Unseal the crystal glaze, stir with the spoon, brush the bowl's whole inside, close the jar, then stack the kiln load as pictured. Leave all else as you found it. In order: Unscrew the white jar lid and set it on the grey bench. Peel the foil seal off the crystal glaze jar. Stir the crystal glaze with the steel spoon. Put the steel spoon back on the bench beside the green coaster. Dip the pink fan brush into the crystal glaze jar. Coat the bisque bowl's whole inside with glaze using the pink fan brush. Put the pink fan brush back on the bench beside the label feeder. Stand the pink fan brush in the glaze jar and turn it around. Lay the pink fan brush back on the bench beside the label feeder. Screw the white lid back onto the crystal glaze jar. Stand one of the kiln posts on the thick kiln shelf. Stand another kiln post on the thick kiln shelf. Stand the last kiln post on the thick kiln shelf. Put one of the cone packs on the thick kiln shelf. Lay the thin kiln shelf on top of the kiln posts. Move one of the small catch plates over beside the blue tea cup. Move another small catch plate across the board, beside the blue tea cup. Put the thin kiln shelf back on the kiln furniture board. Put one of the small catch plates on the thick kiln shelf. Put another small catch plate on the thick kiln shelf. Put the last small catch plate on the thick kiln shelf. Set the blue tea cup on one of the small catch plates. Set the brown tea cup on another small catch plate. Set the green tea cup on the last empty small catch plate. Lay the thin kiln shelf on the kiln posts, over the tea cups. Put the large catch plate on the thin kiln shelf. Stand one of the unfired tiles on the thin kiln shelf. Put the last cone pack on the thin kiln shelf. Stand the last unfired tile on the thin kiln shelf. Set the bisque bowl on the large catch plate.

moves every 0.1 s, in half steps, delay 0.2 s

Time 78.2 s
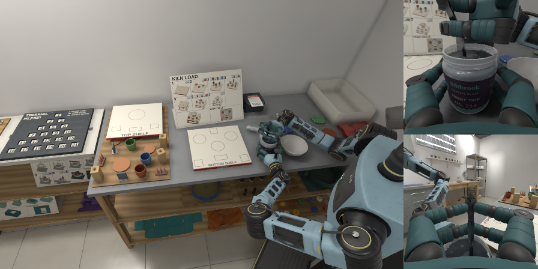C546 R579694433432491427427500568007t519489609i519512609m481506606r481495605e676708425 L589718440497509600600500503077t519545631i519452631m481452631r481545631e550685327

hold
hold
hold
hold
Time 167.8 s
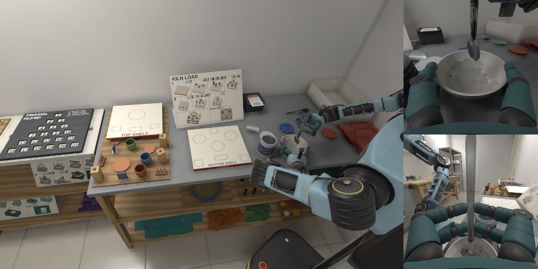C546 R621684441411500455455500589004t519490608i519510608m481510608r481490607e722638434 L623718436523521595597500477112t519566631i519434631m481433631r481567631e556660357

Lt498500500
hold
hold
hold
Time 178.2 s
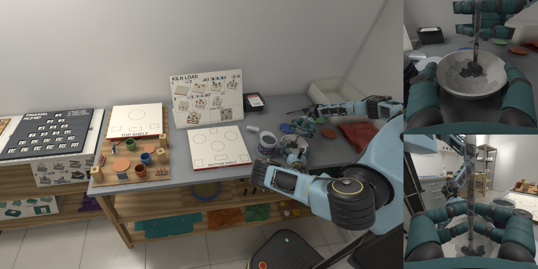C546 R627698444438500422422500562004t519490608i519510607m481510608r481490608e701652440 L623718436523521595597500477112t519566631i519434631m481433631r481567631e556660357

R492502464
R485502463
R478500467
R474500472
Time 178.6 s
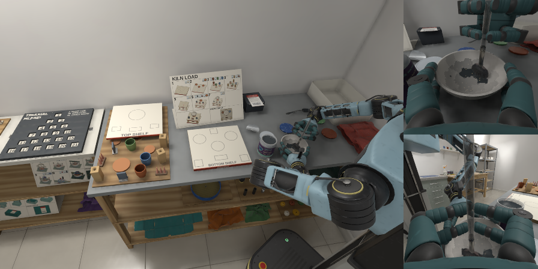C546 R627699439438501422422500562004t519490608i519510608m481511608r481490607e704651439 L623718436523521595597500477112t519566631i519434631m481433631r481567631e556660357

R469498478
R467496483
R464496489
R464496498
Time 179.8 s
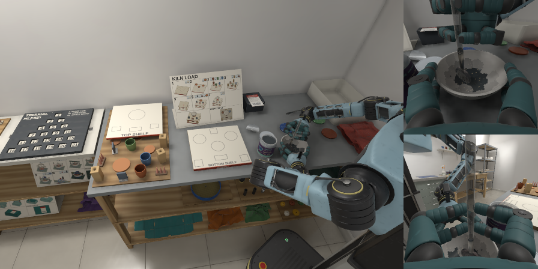C546 R617699441438501421421501562004t519490608i519510608m481510608r481490608e696654441 L623718436523521595597500477112t519566631i519434631m481433631r481567631e556660357

R529488531
R541492520
R550494510
R551494500t500504497m500491493 Li500502501
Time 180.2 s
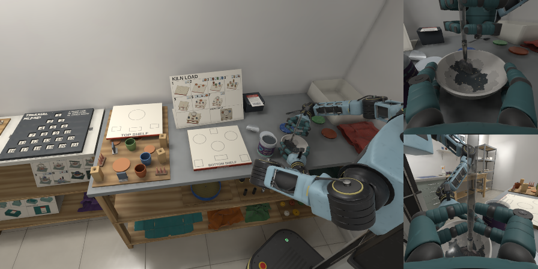C546 R621697447438501422422501562004t519490608i519510608m481510608r481489608e696653441 L623718436523521595597500477112t519566631i519434631m481433631r481567631e556660357

R544496483
R534498468
R517502457
R504502450
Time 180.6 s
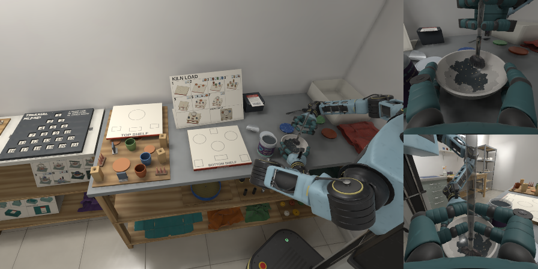C546 R630696447438501422422500562004t519490607i519510608m481510608r481490608e703651440 L623718436523521595597500477112t519566631i519434631m481433631r481567631e556660357

R491504447 Li500502500
R482502449
R473502452
R465500458 Lt498499501
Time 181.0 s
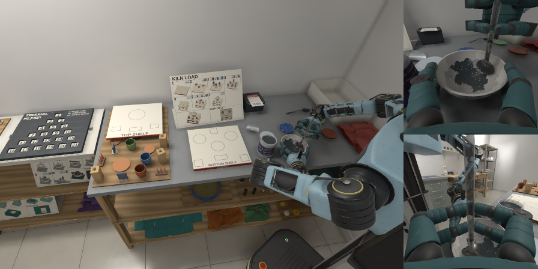C546 R630697438438501422422500562004t519490607i519510608m481510608r481490607e708649439 L623718436523521595597500477112t519566631i519434631m481433631r481567631e556660357

R458498465r500508495
R456496474
R468496485
Lt499499500
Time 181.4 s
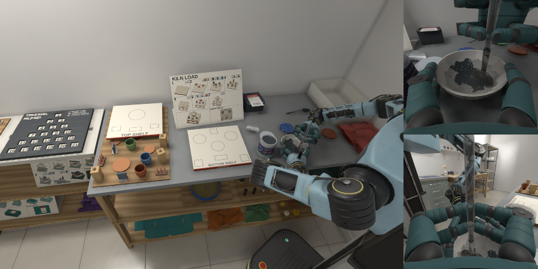C546 R623697431438501421421500562004t519490607i519510608m481510607r481490607e707650439 L623718436523521595597500477112t518566632i519434631m481433631r481567631e556660357

hold
R500500497
hold
hold
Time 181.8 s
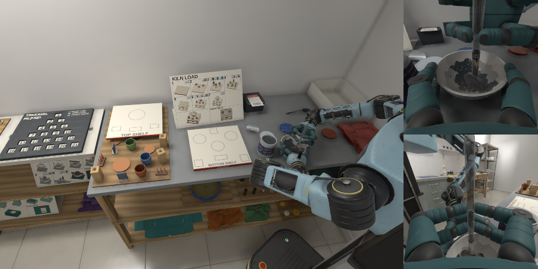C546 R621696430438501421421500562004t519490607i519510608m481510607r481490607e706651439 L623718436523521595597500477112t518566631i519434631m481433631r481567631e556660357

hold
R481498497
R463494499
R455494508
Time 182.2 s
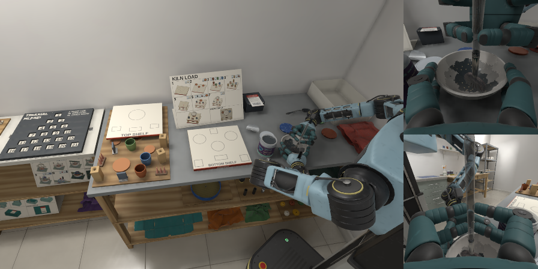C546 R621696430438501421421500562004t519490607i519510608m481510607r481490607e706651439 L623718436523521595597500477112t518566631i519434631m481433631r481567631e556660357

R459496519
R473500533
R490502542
R505504548
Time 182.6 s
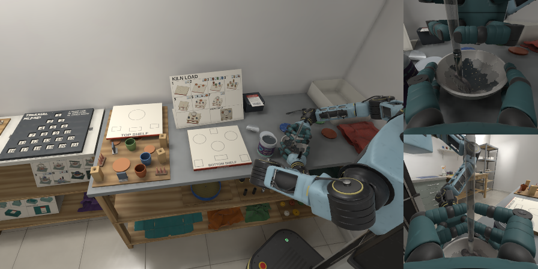C546 R613696433438501421421500562004t519490607i519510608m481510607r481490607e699653440 L623718436523521595597500477112t518566631i519434631m481433631r481567631e556660357

R514502547 Li500501501
R521498546 Lt500499500
R528492544
R533486541 Li500502501
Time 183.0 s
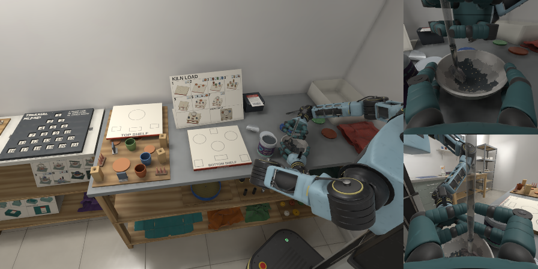C546 R614697442438501421421501562004t519490607i519510608m481510607r481490608e695654441 L623718436523521595597500477112t518566631i519434631m481433631r481567631e556660357

R537482536 Lt499499500
R545484524
R553488513
R559490500
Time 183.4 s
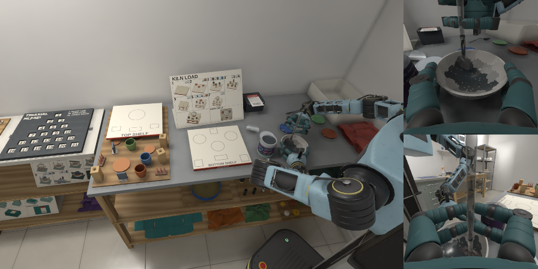C546 R621694449438501422422501562004t519490607i519510608m481510608r481489608e696652442 L623718436523521595597500477112t519566631i519434631m481433631r481567631e556660357

R558490490
R545496471
R527502455i500494496m500492494 Lt498500501
R511506443t500504499i500495498m500495498r500506497
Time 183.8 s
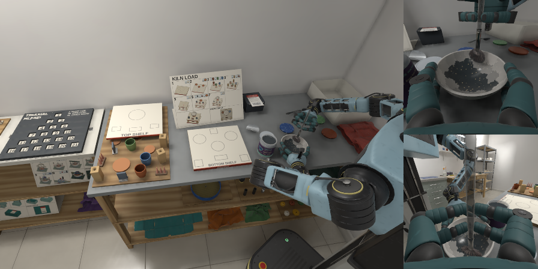C546 R631693449438501422422500562000t519493606i519506605m481507606r481492606e704649441 L623718436523521595597500477112t519566631i519434631m481433631r481567631e556660357

R498506439
R488504438t500502504i500499505m500499505r500501504
R477502442t500502503i500499504r500502504
R470500449t500501500i500499500m500499500r500502500e501496501 Lt499499500i500502500
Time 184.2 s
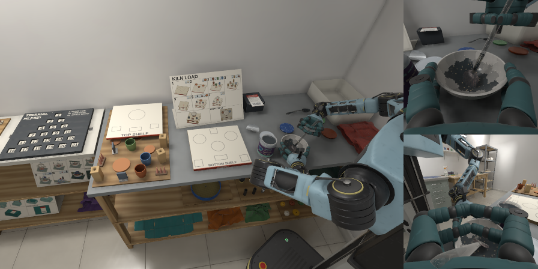C546 R633694440438501422422500562000t519494606i519505606m481506606r481494606e710647439 L623718436523520595597500477112t518566631i519434631m481433631r481567631e556660357

R477500469t500503497i500495496m500495496r500505496
Rt500502498i500496498m500497498r500504497
Rr500503498
Ri500498499 Lt499499500i500502501
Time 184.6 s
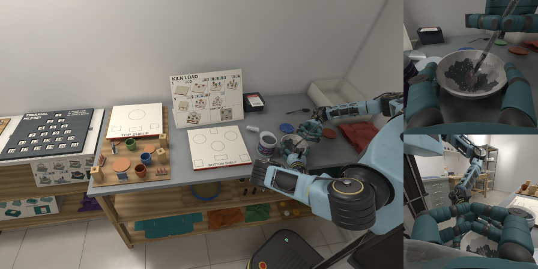C546 R628694432438501421421500562000t519494609i519506608m481506608r481494609e711647439 L623718436523520595597500477112t518566631i519434631m481433631r481567631e556660357

Rr500502498 L500498497500500500500
hold
Rt500501498m500498498
hold
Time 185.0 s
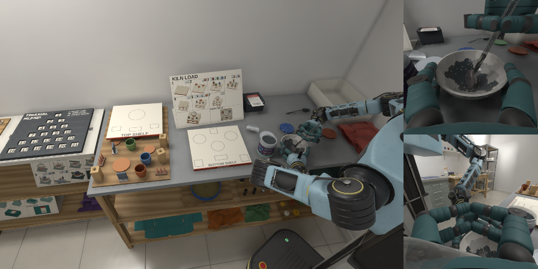C546 R628694432438501421421500562000t519493609i519506609m481506609r481494609e711647439 L623718436523521595597500477112t518566631i519434631m481433631r481567631e556660357

hold
Rt500501499
Ri500499499
hold
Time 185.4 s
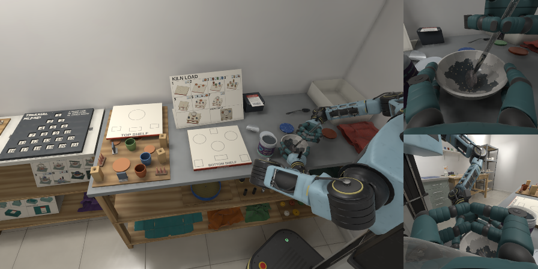C546 R628694432438501421421500562000t519493609i519506609m481506609r481494609e711647439 L623718436523521595597500477112t518566631i519435631m481433631r481567631e556660357

Li500501501
Rr500502499
Rm500499499
Lt500500501i500501500
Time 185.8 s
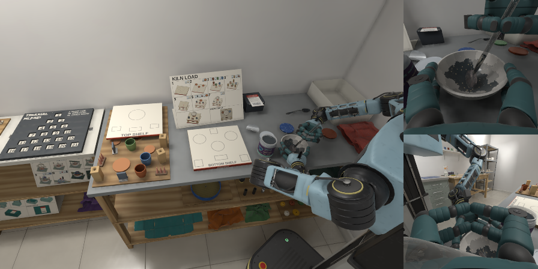C546 R628694432438501421421500562000t519493609i519506608m481506609r481494609e711647439 L623718436523521595597500477112t518566631i519434631m481433631r481567631e556660357

Rr500501498
L500492494
L496472486t500499500
Rr500502499 L494452471
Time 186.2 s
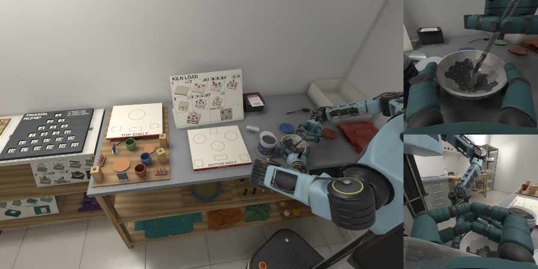C546 R628694432438501421421500562000t519493609i519506608m481507609r481493609e711647439 L623718436523521595597500477112t518566632i519434631m481433631r481567631e555660357

L487440448t500500499i500499500
R495498493 L485436433503500500500
R484498488 L485430427510502498500
R474496484 L488424433517502496500
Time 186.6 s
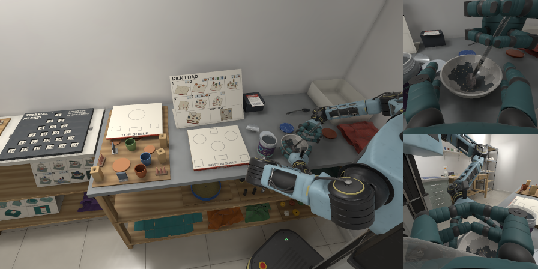C546 R628694432438501421421500562000t519493609i519506608m481506608r481493609e711647439 L621710430523521595597500477112t518565631i519435631m481434631r481567631e548655355

R468496482 L493416442525504493500
R466498481 L497410449532504491500
R468498482 L500406455538506491500e478486486
R468498482 L501420463534504492500e485488492
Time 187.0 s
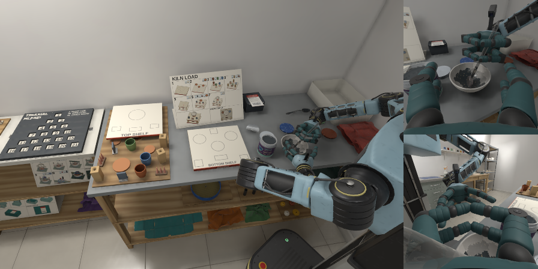C546 R624694430438501421421500562000t519493609i519506608m481506608r481493609e709648439 L619696418525511596597500475112t518566631i519434631m481434631r481567631e540652350

R468496482 L502450477522504493500
R468496482
R471498482 L500494494504500498500
R471498482 L500498497
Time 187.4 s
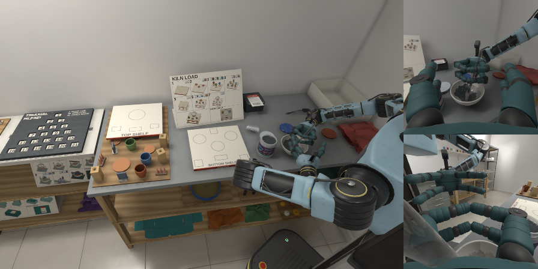C546 R618693427438501421421500562000t519493609i519506608m481506608r481493609e706649439 L620683413528494596596500472112t518566631i519434631m481434631r481567631e538650349

R471498482
R472498483
R473498482
R475498483
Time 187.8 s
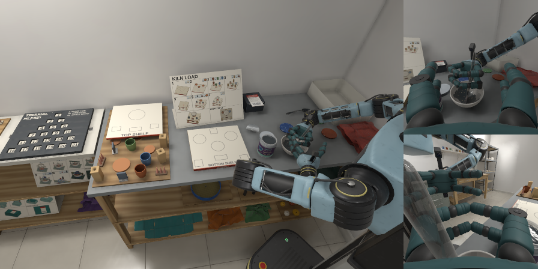C546 R612693424438501421421500562000t519493609i519506608m481506608r481493609e704651440 L620683413527493596596500473112t518566631i519434631m481434631r481567631e538651349

R475498483
R478500486t500502499i500497498m500497498r500503498
R487500491t500505497i500493495m500493495r500507495
Rt500507495i500490492m500490492r500511492
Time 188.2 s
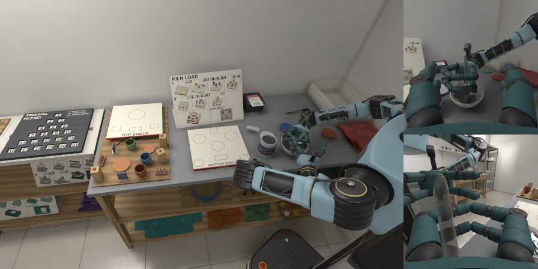C546 R608693421438501421421500562000t519493609i519506608m481506608r481493609e702652440 L620683413527493596596500473112t518566631i519434631m481434631r481567631e538651349

hold
Ri500491493
Rt500506496
R503500500t500507496i500490494m500490494 Lt500489500i500511500m500511500r500489500
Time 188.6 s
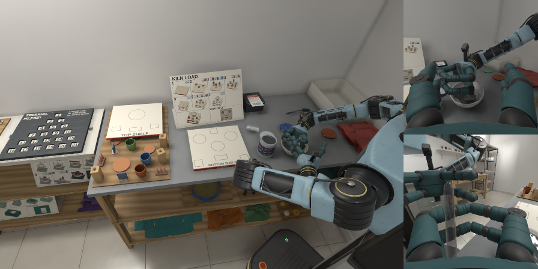C546 R607693421438501421421500562000t519494608i519505608m481505608r481495608e701652440 L620683413527493596596500473112t518566631i519434631m481434631r481567631e538651349

R506504505 Lt500487500i500512500m500512500r500488500
R510508509i500490493m500490493 Lt500488500m500511500
R511510512t500505496i500492494m500492494r500508494 Lt500489500i500510499m500511500r500490499
R513510512t500501498i500497497m500497497r500503497 Lt500488500i500510500m500511500r500490500
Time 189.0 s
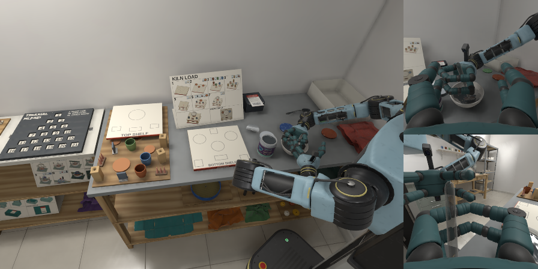C546 R608694422438501422422500562000t519494609i519505609m481505608r481495608e701653440 L620683413527493596596500473093t518554631i519444632m481444631r481556632e538651349

R513512512t500500499i500500499m500500499r500500499 Lt500488500i500511500m500511500r500489500
R513512512t500500499m500500499 L500500500t500489500i500511500m500511500r500489500
R512512514t500500499i500500499 L500500506503502500500t500488500i500511500m500511500r500489500
R511510512 L499500510504502498500t500488500i500511500m500511500r500489500
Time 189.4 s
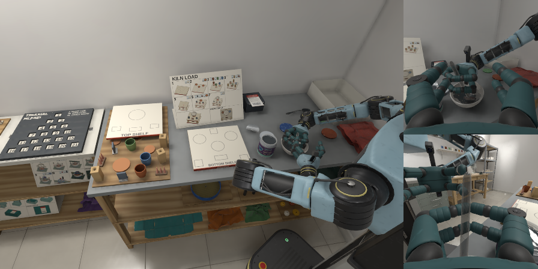C546 R610696425438501422422500562000t519493609i519506609m481506608r481493609e701653440 L620683413527493596596500473071t518542631i519454632m481454631r481546632e538651349

R511510512m500499499 L501500511505502497500t500495500i500511500m500511500r500489500
R512510514 L502502513505502497500t500495500i500510500m500510500r500489500
R513510512 L502502513505502497500t500493499i500508499m500508499r500492499
R512510511 L502502513505502497500t500497500i500503500m500504500r500497500
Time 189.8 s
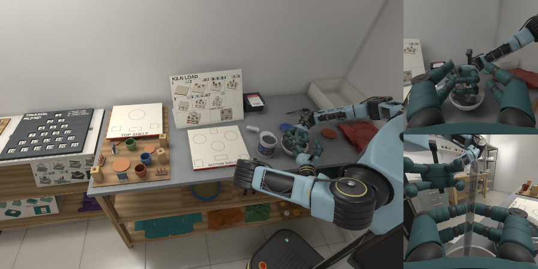C546 R612698428438501421421500562000t519492608i519506608m481507608r481493609e700654440 L620683415528490595596499471047t518531631i519468632m481468632r481533632e539651349

L499500513504502498500t500494499i500510498m500510498r500490498
L499500513504502498500t500502500i500501500m500501500r500499500
Rt500501500i500498499 L499500513505502497500m500499500
L502502513505502497500
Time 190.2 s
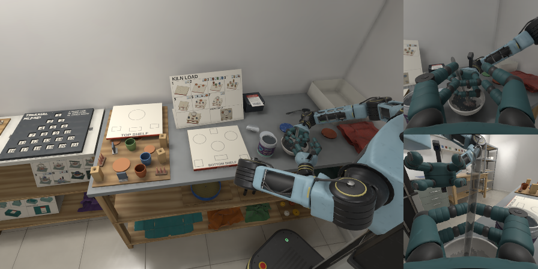C546 R614700430438501421421500562000t519492608i519506608m481507608r481493609e700654440 L620684418530487595595499470033t518525631i519475631m481476631r481525631e540651350

L501502514505500497500
L502500510504500498500
hold
L500500500
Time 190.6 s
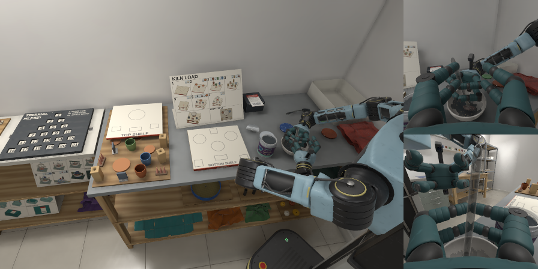C546 R614700430438501421421500562000t519493609i519506608m481507608r481493609e700654440 L620684421530483594595498469039t518528631i519473631m481473631r481527631e542652351

hold
hold
Rt500502499
Rr500502499 L493500499500502497500
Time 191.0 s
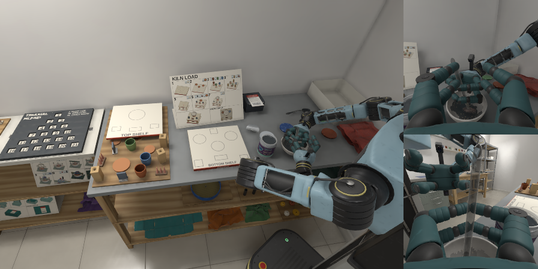C546 R614700430438501421421500562000t519493609i519506608m481507608r481493609e700654440 L620684422530482594595498469039t518528631i519473631m481472631r481528631e542653352

Rm500498499 L482502505501506490500
L469504510502510483500e482498481
L464506513500512479500e482502476
Rt500501499 L465506515499512480500e485500481
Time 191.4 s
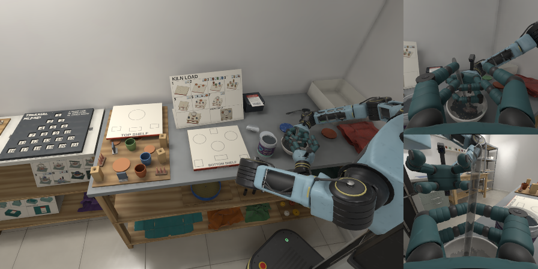C546 R614700430438501421421500562000t519493609i519506608m481507608r481493609e700654440 L618684423532481593594493466039t518528631i519472631m481472631r481528631e541652350

L476502518501510484500
L486498522501506490500
L497496521500504494500
Ri500499499 L504494520
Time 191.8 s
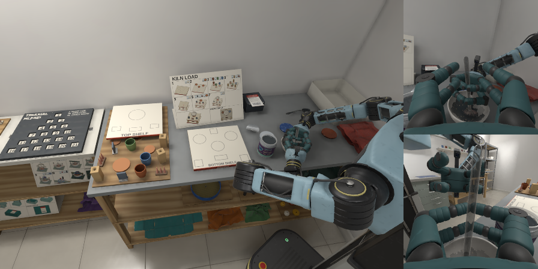C546 R614700430438501421421500562000t519493608i519506608m481506608r481493609e700654440 L613685426535477591591484461039t518528631i519472631m481472631r481528631e539652348

L507494517
L509494516
L509494516
L506494514
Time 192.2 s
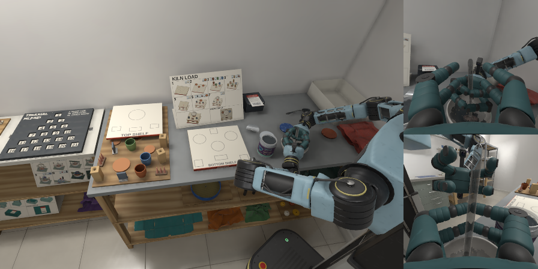C546 R614700430438501421421500562000t519493608i519506608m481506608r481493609e700654440 L614684430536477590590482460039t518528631i519472631m481472631r481528631e540652350

hold
L501498501
hold
hold
